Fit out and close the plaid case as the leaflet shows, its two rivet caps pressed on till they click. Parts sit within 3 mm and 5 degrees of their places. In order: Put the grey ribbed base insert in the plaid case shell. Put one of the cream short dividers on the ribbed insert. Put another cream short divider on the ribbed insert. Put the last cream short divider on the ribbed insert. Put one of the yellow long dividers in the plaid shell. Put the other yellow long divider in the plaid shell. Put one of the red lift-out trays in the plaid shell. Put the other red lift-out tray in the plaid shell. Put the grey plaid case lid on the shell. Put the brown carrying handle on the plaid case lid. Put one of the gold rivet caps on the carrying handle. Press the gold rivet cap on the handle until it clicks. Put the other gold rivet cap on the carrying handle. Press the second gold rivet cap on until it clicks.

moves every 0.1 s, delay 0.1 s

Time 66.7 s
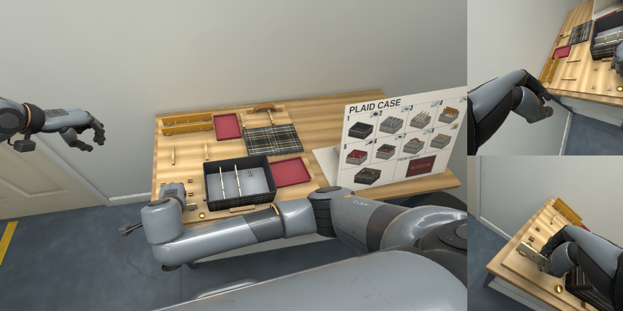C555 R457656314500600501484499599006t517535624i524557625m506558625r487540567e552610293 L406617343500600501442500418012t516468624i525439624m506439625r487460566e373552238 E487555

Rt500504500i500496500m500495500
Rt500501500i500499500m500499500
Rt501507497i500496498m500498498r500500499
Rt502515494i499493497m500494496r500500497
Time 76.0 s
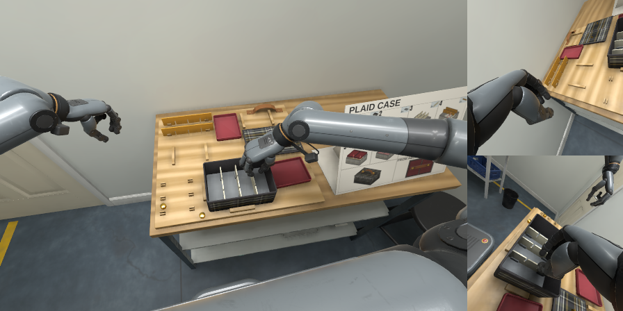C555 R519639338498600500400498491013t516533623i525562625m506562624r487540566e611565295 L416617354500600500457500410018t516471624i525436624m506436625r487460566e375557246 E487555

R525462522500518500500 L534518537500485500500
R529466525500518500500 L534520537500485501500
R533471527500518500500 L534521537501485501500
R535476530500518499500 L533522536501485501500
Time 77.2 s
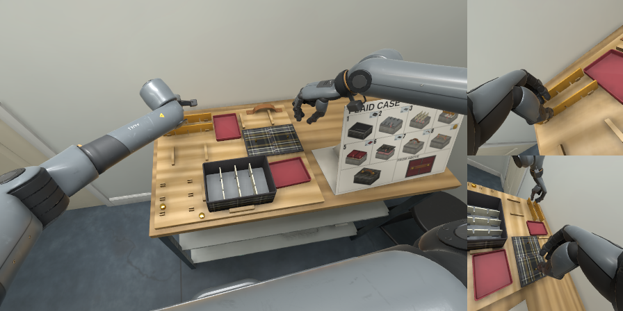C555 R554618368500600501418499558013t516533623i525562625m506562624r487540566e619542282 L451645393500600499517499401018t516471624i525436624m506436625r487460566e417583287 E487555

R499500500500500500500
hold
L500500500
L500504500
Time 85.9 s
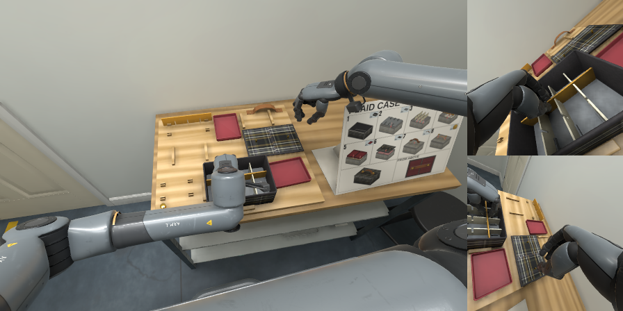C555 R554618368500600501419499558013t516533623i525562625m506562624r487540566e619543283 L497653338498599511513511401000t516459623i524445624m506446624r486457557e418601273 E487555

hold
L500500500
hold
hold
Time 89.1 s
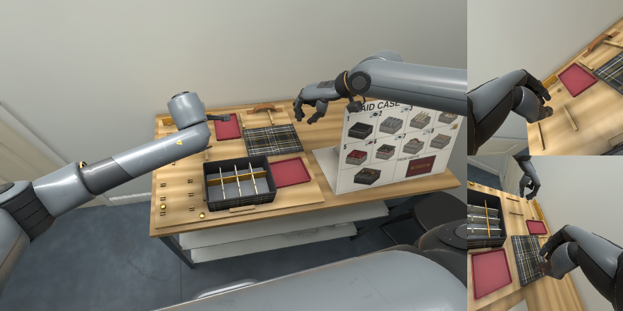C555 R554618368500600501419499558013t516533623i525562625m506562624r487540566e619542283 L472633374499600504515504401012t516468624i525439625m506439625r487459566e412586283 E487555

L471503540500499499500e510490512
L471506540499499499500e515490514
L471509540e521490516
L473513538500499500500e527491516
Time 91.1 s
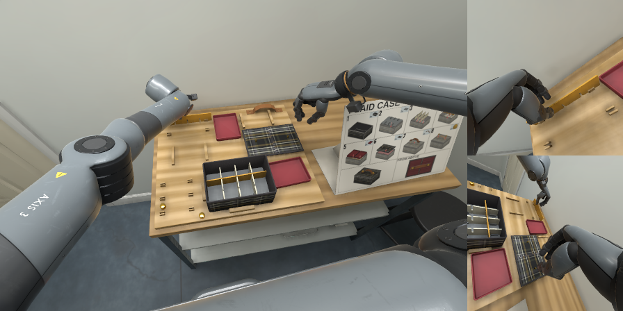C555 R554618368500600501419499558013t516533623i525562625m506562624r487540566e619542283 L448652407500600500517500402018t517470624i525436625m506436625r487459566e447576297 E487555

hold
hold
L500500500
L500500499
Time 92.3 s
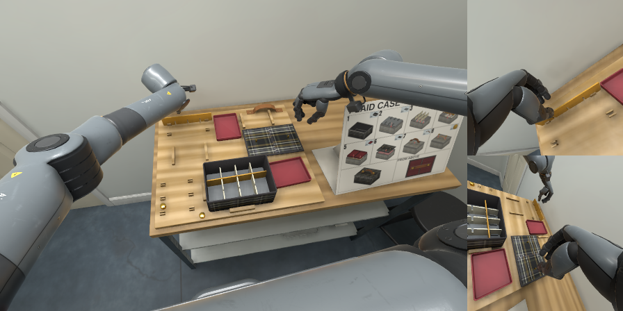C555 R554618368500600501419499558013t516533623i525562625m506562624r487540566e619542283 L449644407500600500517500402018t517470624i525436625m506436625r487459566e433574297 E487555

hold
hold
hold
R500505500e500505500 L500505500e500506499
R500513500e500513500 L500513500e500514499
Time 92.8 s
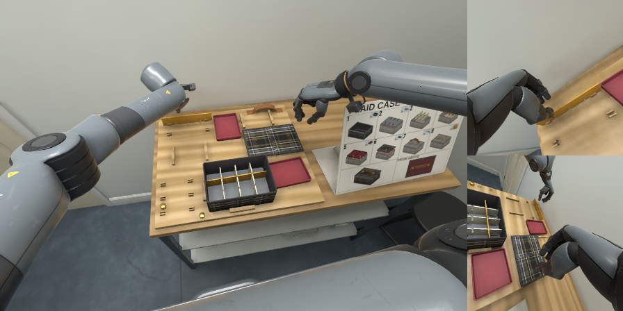C555 R554618368500600501419499558013t516533623i525562625m506562624r487540566e619542283 L449643407500600500517500402018t517470624i525436625m506436625r487459566e433573297 E487555

R500519500e500519500 L500519500e499519500
R500519500e500519500 L500519501e499519500
R500513500e500514500 L500514500e499514500
R500505499 Le500506499
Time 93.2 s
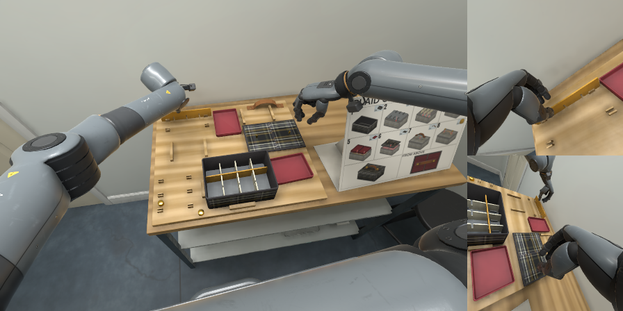C555 R554618368500600501419499558013t516533623i525562625m506562624r487540566e619542283 L449643407500600499517499402018t517470624i525436625m506436625r487459566e433573297 E487555

hold
hold
hold
hold
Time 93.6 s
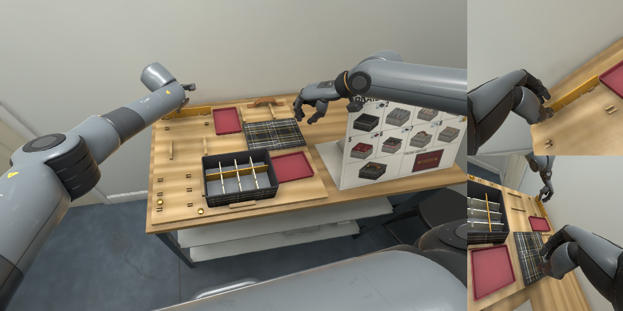C555 R554618368500600501419499558013t516533623i525562625m506562624r487540566e619542283 L449642407500600500517500402018t517470624i525436625m506436625r487459566e433574297 E487555

L501506501
L501511501
L501512500
L500510500
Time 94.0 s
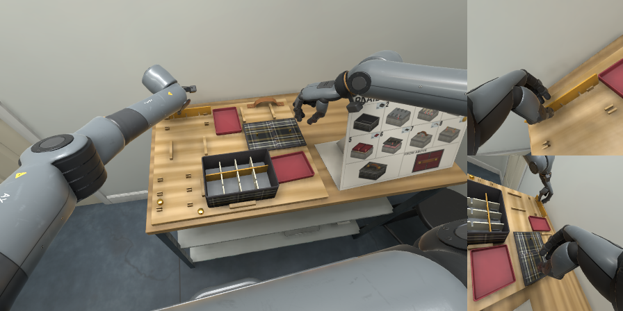C555 R554618368500600501419499558013t516533623i525562625m506562624r487540566e619542283 L449645407501600499517499402018t517470624i525436625m506436625r487459566e436575297 E487555

hold
hold
L499500500
hold
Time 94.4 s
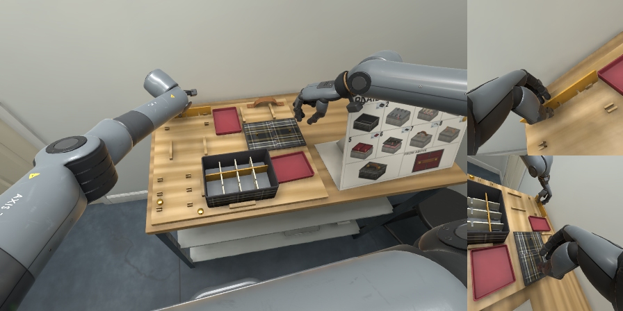C555 R554618368500600501419499558013t516533623i525562625m506562624r487540566e619542283 L449648407500600499517499402018t517470624i525436625m506436625r487459566e439575297 E487555

hold
Lt500496500i500503500m500503500
Lt500494500i500505500m500506500
Li500505500
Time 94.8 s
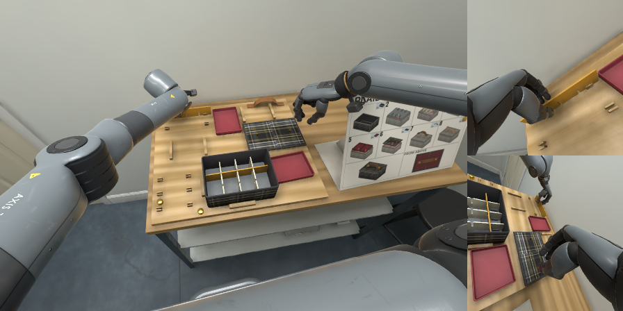C555 R554618368500600501419499558013t516533623i525562625m506562624r487540566e619542283 L449648407500600499517499402015t517469624i525437625m506437625r487459566e439575297 E487555

Lt500495500i499505500m500506500
Lt500495500i499505500m500506500
Lt500495500i499506500m500506500
Lt500495500i499506500m500505500
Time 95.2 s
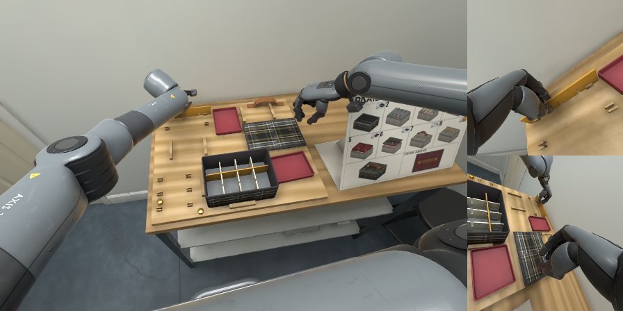C555 R554618368500600501419499558013t516533623i525562625m506562624r487540566e619542283 L449648407500600499517499402002t517463624i524444625m506445625r487459566e440575297 E487555

Lt500494498i500503499m500503498
Lt502483493i500507496m500508495r500500498
Lt504473487i499511494m500512492r500500497
Lt504473487i499512494m500513492
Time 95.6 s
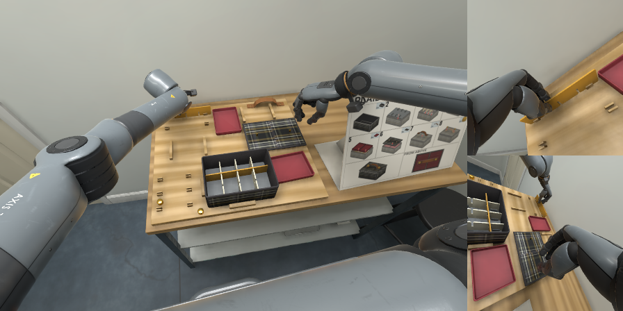C555 R554618368500600501419499558013t516533623i525562625m506562624r487540566e619542283 L449648407500600499517499402000t517461624i524446625m506446625r487459566e439575297 E487555

L500498500t504473487i499513494m500514492r500500497
L500491500t504474488r500500497
L500484499r500500497
L501480498r500500497
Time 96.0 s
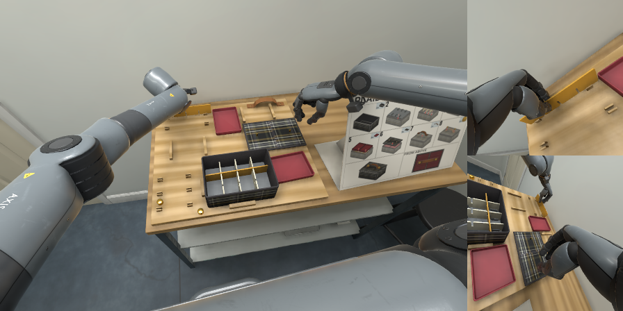C555 R554618368500600501419499558013t516533623i525562625m506562624r487540566e619542283 L449646407500600500517499401000t517460623i524446624m506446624r487459562e438575297 E487555

L503480494
L510480484i499514494r500499497
L518481472e461497489
L524482462e463498487
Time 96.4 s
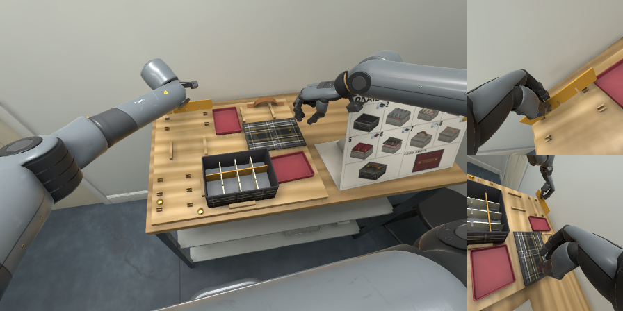C555 R554618368500600501419499558013t516533623i525562625m506562624r487540566e619542282 L452636402500600500517500402000t517460623i524446624m506446624r487459558e425573295 E487555

L527485457r500499499e469500486
L529487455499500499500
L529488455
L529490455
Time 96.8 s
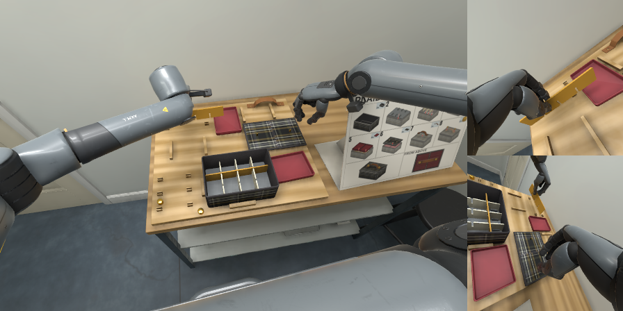C555 R554618368500600501419499558013t516533623i525562625m506562624r487540566e619542283 L464629384500600501518501402000t517460623i524446624m506446624r486458557e411573289 E487555

L530491455e492503493
L530492454e495502495
R500500500 L530492454e498504497
L530494454e502507498
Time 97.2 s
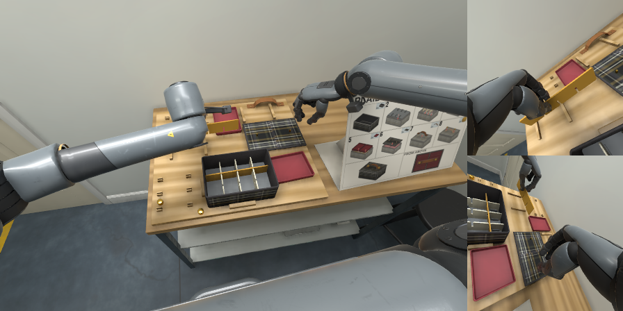C555 R554618368500600501419499558013t516533623i525562625m506562624r487540566e619542283 L477625364501600501518501402000t517460623i524446624m506446624r486458557e407575285 E487555

L530496454e505508499
L530497454e509509501
L530498454e512511502
L528501457e514510503
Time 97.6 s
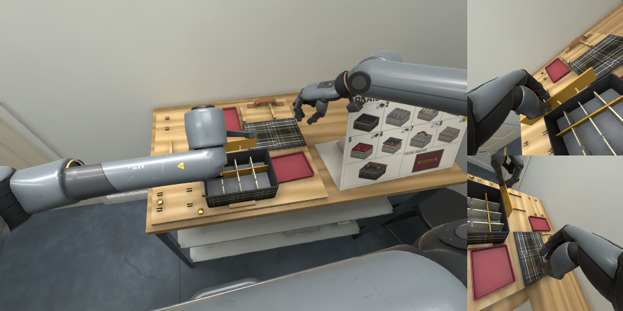C555 R554618368500600501419499558013t516533623i525562625m506562624r487540566e619542283 L489623343501600501518501402000t517460623i524446624m506446624r486458557e408579284 E487555

L525504463
L518508473
L511509483
L505506492
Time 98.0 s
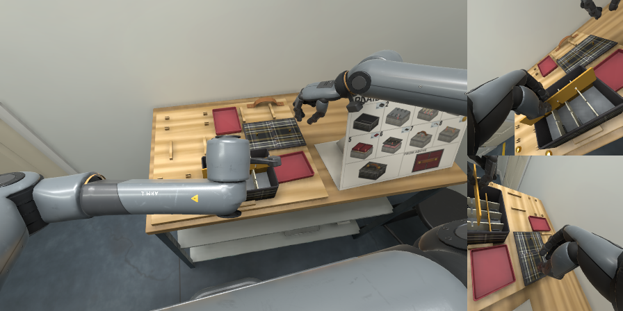C555 R554618368500600501419499558013t516533623i525562625m506562624r487540566e619542283 L498624330501600501518500402000t517460623i524446624m506446624r486458557e413583285 E487555

hold
hold
hold
L500502500502502501500
L500503499505503501500
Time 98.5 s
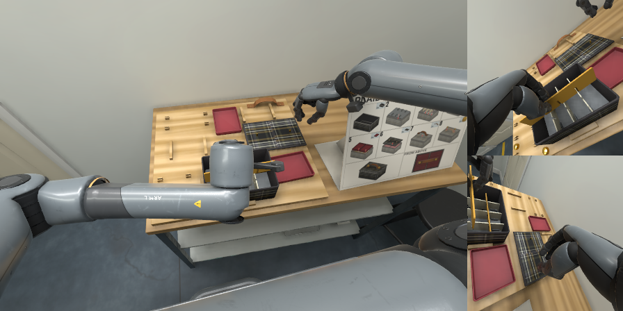C555 R554618368500600501419499558013t516533623i525562625m506562624r487540566e619542283 L499626328501600500518500402000t517460623i524446624m506446624r486458557e414585285 E487555

L499504498506503500500
L499506497505503500500
L500509498
L500512500
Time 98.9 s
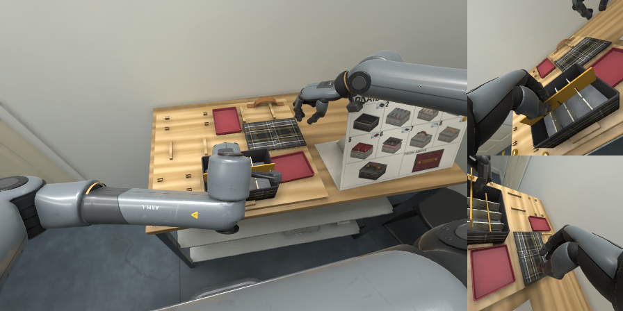C555 R554618368500600501419499558013t516533623i525562625m506562624r487540566e619542283 L499628328500600508513508401000t517460623i524446624m506446624r486458557e413585284 E487555

L500516500
L500516500
L500509500
L500503500
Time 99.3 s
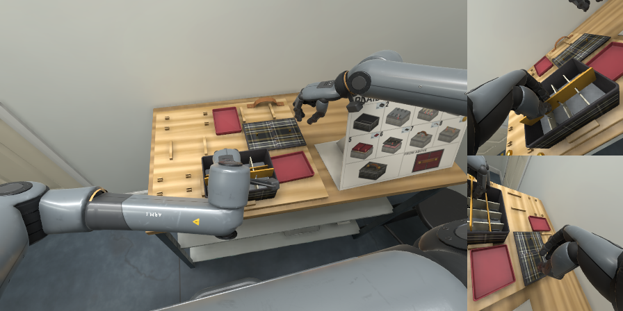C555 R554618368500600501419499558013t516533623i525562625m506562624r487540566e619542283 L499634328500600508513508401000t517460623i524446624m506446624r486458557e413587282 E487555

Le500497502
hold
hold
Lt505474488
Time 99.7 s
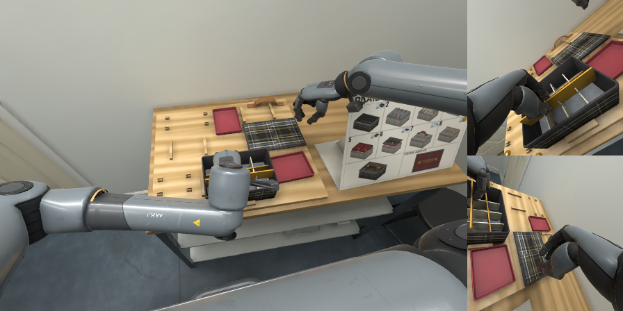C555 R554618368500600501419499558013t516533623i525562625m506562624r487540566e619542283 L499635328500600508513508401000t517460623i524446624m506446624r486458557e413586283 E487555

L500502499
L500504499
L500505500
L500506500
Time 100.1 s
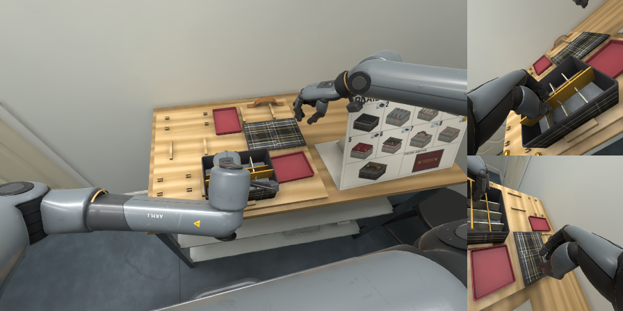C555 R554618368500600501419499558013t516533623i525562625m506562624r487540566e619542283 L499636327500600508513508401000t517460623i524446624m506447624r486458557e413587283 E487555

L500506500
L500505500
L500505500
L500506499
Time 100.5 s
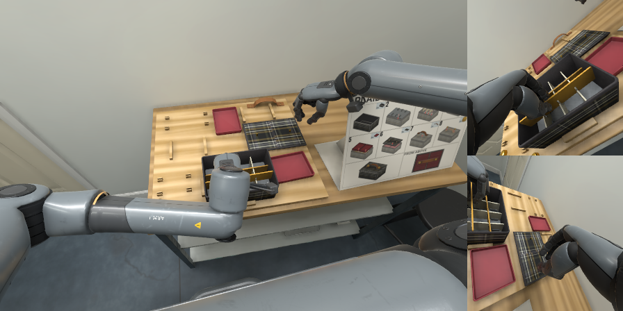C555 R554618368500600501419499558013t516533623i525562625m506562624r487540566e619542283 L499638328500600508513508401000t517460623i524446624m506447624r486458557e413588282 E487555

L500506499
L500505500
L499505500
L499505500
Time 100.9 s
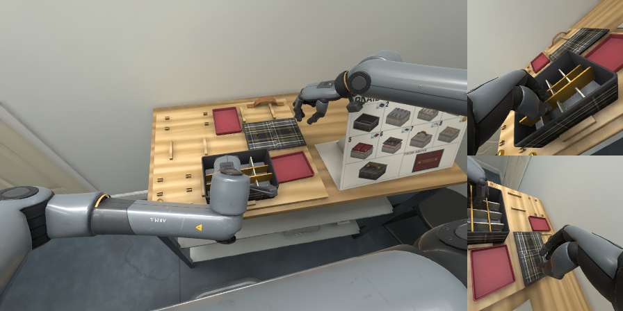C555 R554618368500600501419499558013t516533623i525562625m506562624r487540566e619542283 L500641327500600508513508401000t517460623i524446624m506447624r486458557e414589281 E487555

L500506500
L500506500
L500505500
L500505500
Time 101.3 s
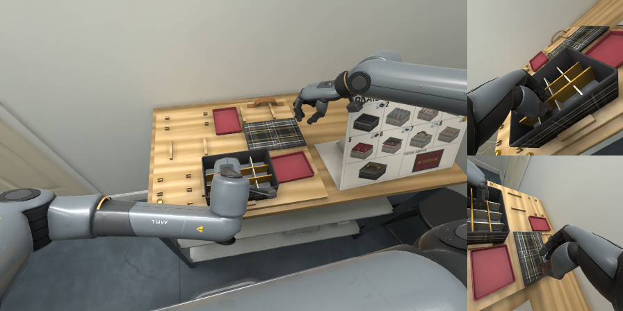C555 R554618368500600501419499558013t516533623i525562625m506562624r487540566e619542283 L499643328500600508513508401000t517460623i524446624m506447624r486458557e414590281 E487555

L500505500
L500505500
L500506500e500499501
L500505500
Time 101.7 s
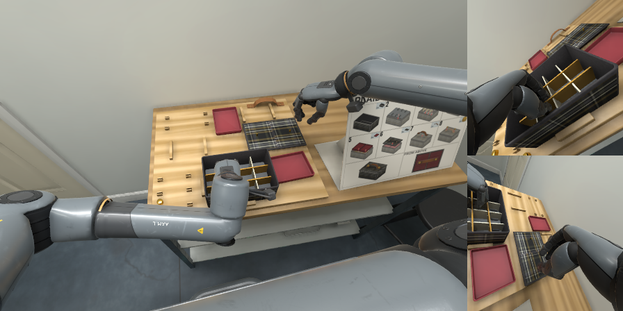C555 R554618368500600501419499558013t516533623i525562625m506562624r487540566e619542283 L499646328500600508513508401000t517460623i524446624m506447624r486458557e414590280 E487555

L500500500
hold
hold
hold
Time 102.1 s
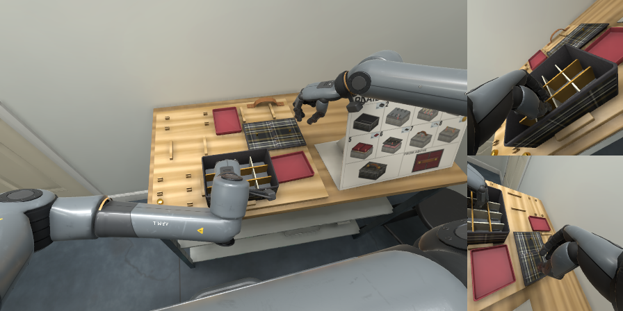C555 R554618368500600501419499558013t516533623i525562625m506562624r487540566e619542283 L500646328500600508513508401000t517460623i524446624m506447624r486458557e414590281 E487555

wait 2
Lt503482493i499509496m500509496
Lt501496499i500502499m500502499
Lt500501500i500499500m500499500
Lt500501500i500499500m500499500
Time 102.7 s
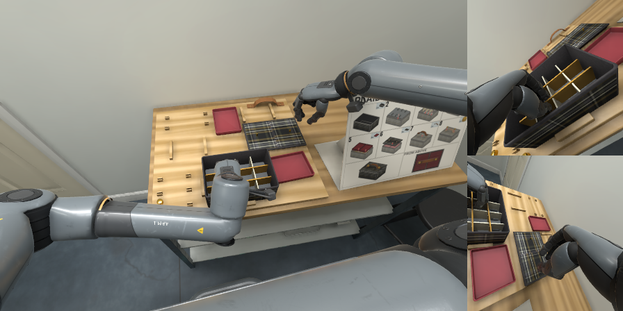C555 R554618368500600501419499558013t516533623i525562625m506562624r487540566e619542283 L500646328500600508513508401000t517460623i524445624m506447624r486458557e414590281 E487555

Lt500502500i500498500m500498500
Lt500502500i500498500m500498500
Lt500505500i500495500m500494500r500501502
Lr500501505
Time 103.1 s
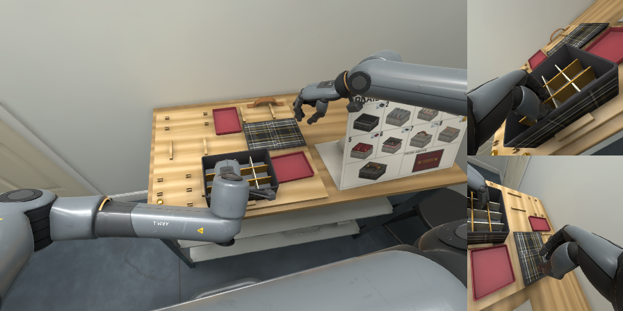C555 R554618368500600501419499558013t516533623i525562625m506562624r487540566e619542283 L499646328500600508513508401004t517463624i524442624m506443625r486458557e414590281 E487555

Lr500502506
L500500499t500503500r500501506
Lt500503500r500501505
hold
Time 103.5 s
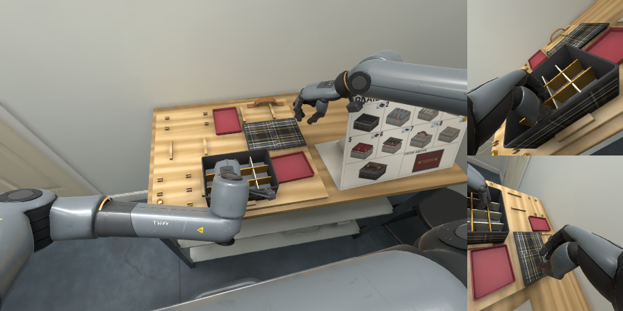C555 R554618368500600501419499558013t516533623i525562625m506562624r487540566e619542283 L500646328500600508513508401011t517466623i525439625m506439625r487460564e414590281 E487555

Lr500500502
Lt500502500
Lt500502500
Rt500499501i500501500
Rt500493502i501509502m500495497
Rt500478503i502524503m500484483
Rt500465500i503534500m500482465
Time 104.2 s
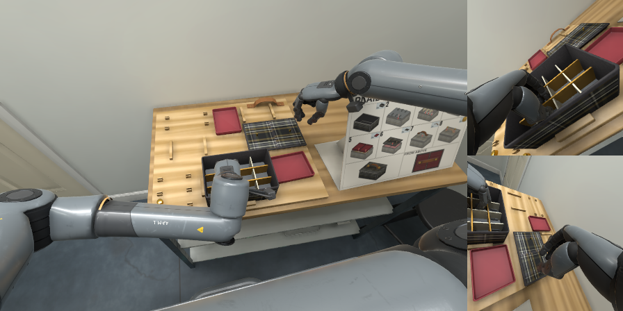C555 R554618368500600501419499558016t516530624i525565626m506560623r487540566e619542283 L500646328500600508513507401013t517468623i525439625m506439625r487460567e414590281 E487555

Rt500464496i503532496m500489461
Rt501475496m500499472 Lt499502501
Rm500501486
hold
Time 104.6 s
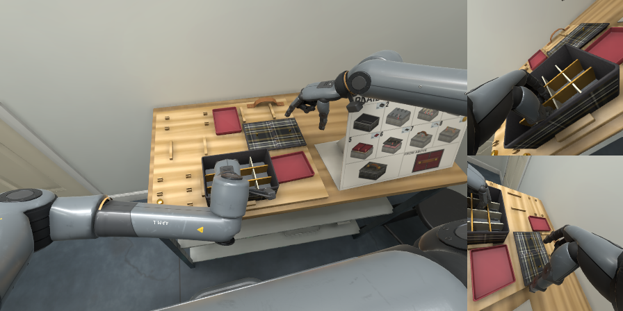C555 R554618368500600501419499558065t517491623i529602624m506543581r487540566e619542283 L500646328500600508513507401013t517468623i525439625m506439625r487460567e414590281 E487555

Lt500501500
R497498501500501500500t500503501i499492501 L500497499
R489494506500504500500t500509502i499490502 L500487499t501500500
R480494511500508500500t499511502i499492501 L496476501501501500500
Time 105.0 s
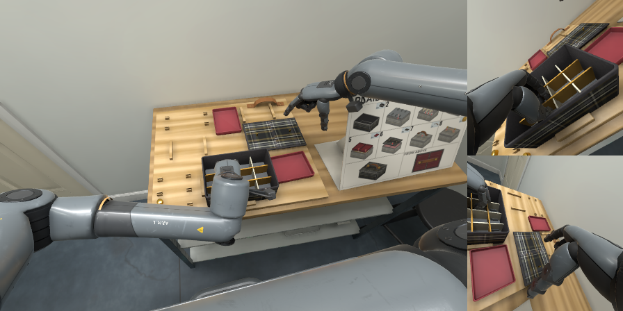C555 R554618368500600501419499558070t517487622i529604624m506544575r487540566e619542283 L500646328500600507513507401014t516469624i525439625m506439625r487460567e414590281 E487555

R470500516500513500500t499506502i499491501m500500499 L484472503500503500500t500499500
R462506521500517500500t500498500i500501500 L471472505499507500500
R457511524501518500500t500501500i500499500 L461474507499510500500
R455515525501518499500t501515501i499487500m500500498r500500498 L455476508499511500500t500499500
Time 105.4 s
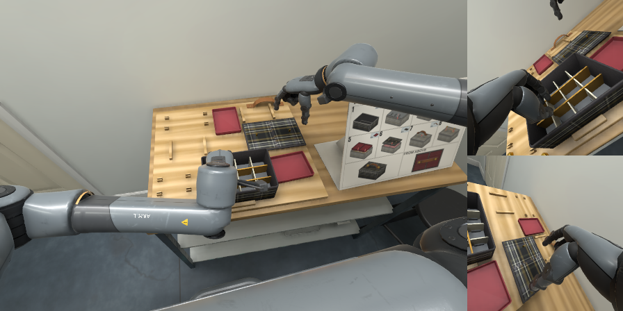C555 R542617375500600500431499573056t516495624i528592626m506544575r487540566e615551291 L493634329500600507507507401013t517469624i525439625m506439625r487460567e405584280 E487555

R455517525501518499500t501530501i498472499m500500497r500500497 L453478507499511500500e456464473
R456518525501518500500t500497499i500504499m500500501r500500501 L453479507499511500500e460461470
R456520524501518500500t500488498 L453480508499510500500e466462467
R457523524501518500500 L452482508499510500500e471463464
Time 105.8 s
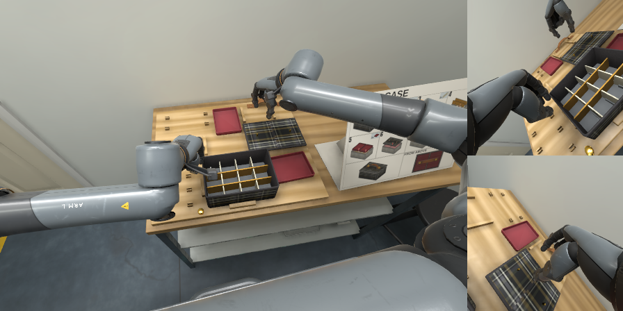C555 R525624385500600501450500587028t517514626i526575626m506544572r487540564e601569304 L476625331501600506492506400013t517468624i525439625m506439625r487460567e387569268 E487555

R458524523501519500500 L451482508499510500500e477461465
R460525522501518499500i500502500 L451483508499510500500e483462467
R465525519501517499500 L451483508499510501500e488463469
R473524515501515500500 L451484508499510501500
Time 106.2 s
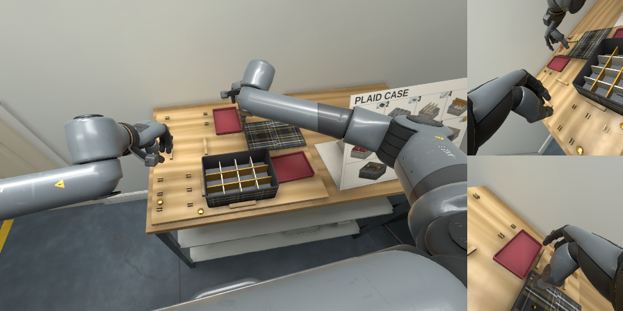C555 R506633396500600500477500597053t517499624i528593625m506544575r487540567e579580314 L455617334502600504476505403012t517468624i525439625m506439625r487460567e376552252 E487555

R483521510501509500500 L451486508499510500500
R492516505501505500500 L451486508500510500500
R497508502 L451487508500511501500
R500503501500500500500 L452489508499511502500
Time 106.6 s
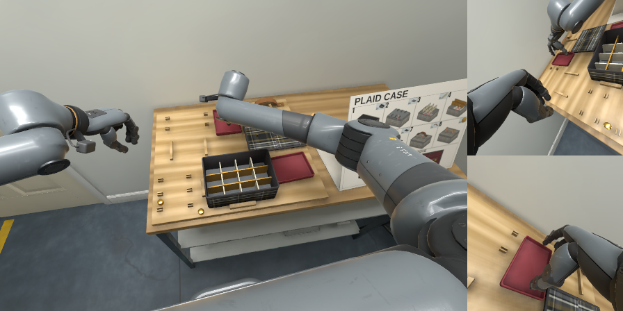C555 R495644402501600501495499600054t517498624i528594625m506544575r487540567e564585316 L430611338502600503460503409012t517468624i525439625m506439625r487460567e374539241 E487555

L455493507499510501500
R500500500 L462497506499509501500
L474503504499507501500
L485506502
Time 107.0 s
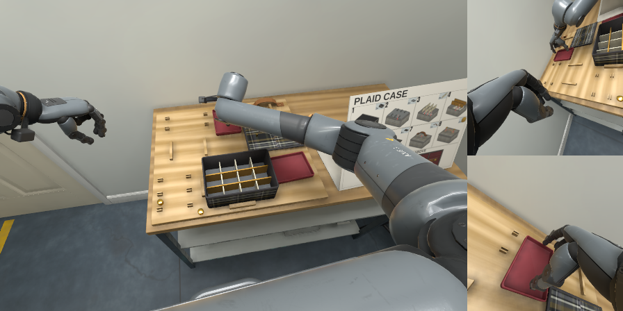C555 R495645402501600501495499600054t517498624i528594625m506544575r487540567e563585316 L410607342501600502446502416012t517468624i525439625m506439625r487460567e374535239 E487555

L494505500
hold
hold
L500500500500501500500
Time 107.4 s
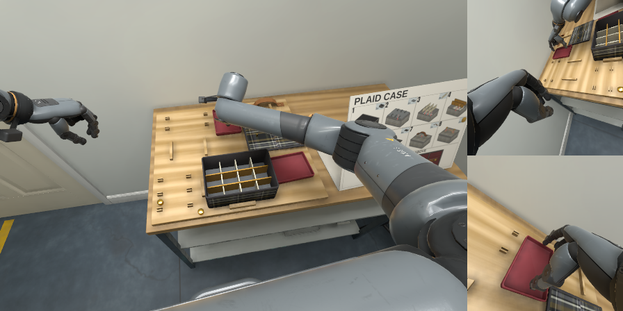C555 R495645402501600501495499600054t517498624i528594625m506544575r487540567e563585316 L406609342500600501443501418012t517468624i525439625m506439625r487460567e374536239 E487555

hold
L500500500500500500500
R500502500
R500510500
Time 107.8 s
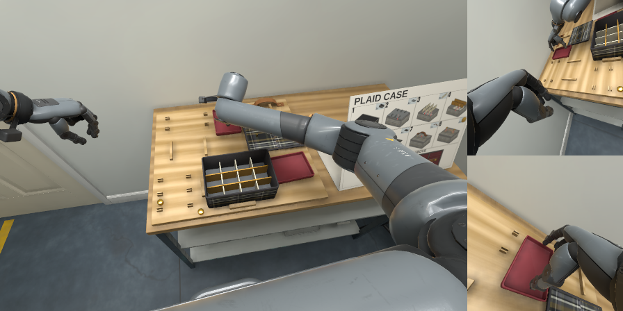C555 R495645402501600501495499600054t517498624i528594625m506544575r487540567e563585316 L406609342501600501443501418012t517468624i525439625m506439625r487460567e374536240 E487555

R500516501
R500517501
R500515500
hold
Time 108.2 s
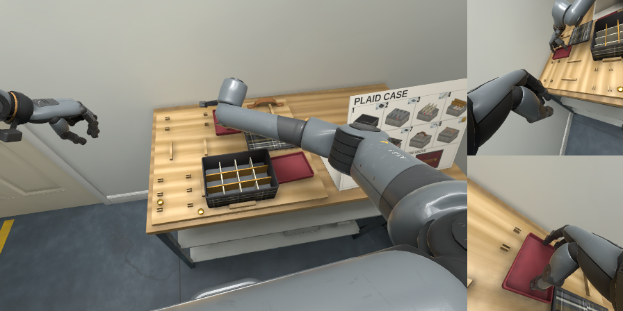C555 R495650402501600501495499600054t517498624i528594625m506544575r487540567e561587315 L406609342500600501443501418012t517468624i525439625m506439625r487460567e374536240 E487555

R500502499
hold
hold
Rt498490499i500499501
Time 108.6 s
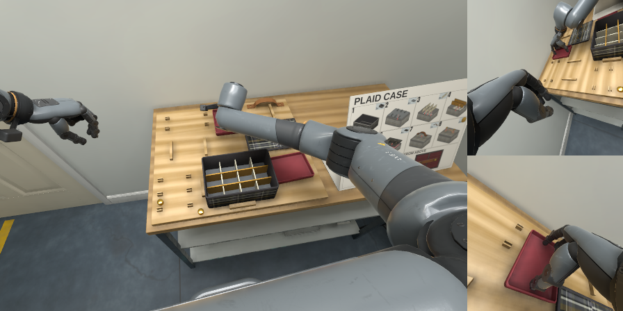C555 R495653402501600501495499600054t517498624i528594625m506544575r487540567e560588314 L406609342500600501443501418012t517468624i525439625m506439625r487460567e374536240 E487555

Rt498488498i500504500
Ri500505500
Rt499492497i501507499
Rt498488495i501511498
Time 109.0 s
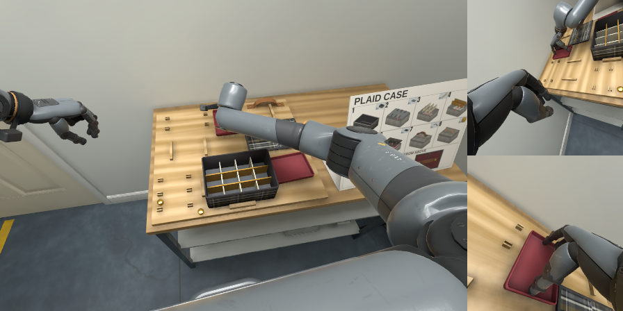C555 R495653402501600501495499600062t516490623i528595626m506544575r487540567e560588314 L406609342500600501443501418012t517468624i525439625m506439625r487460567e374536240 E487555

Rt498484493i502515496
Rt498482492
Rt498483493
Rt498484493
hold
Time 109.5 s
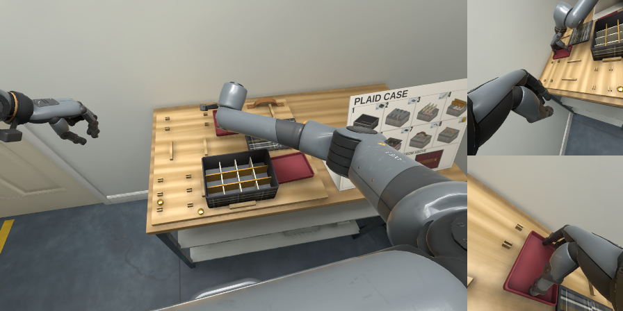C555 R495653402501600501495499600063t516489622i528594627m506544575r487540567e560588314 L406609342500600501443501418012t517468624i525439625m506439625r487460567e374536240 E487555

hold
R500491500
R500483499
R500478494e513493504
R500477487
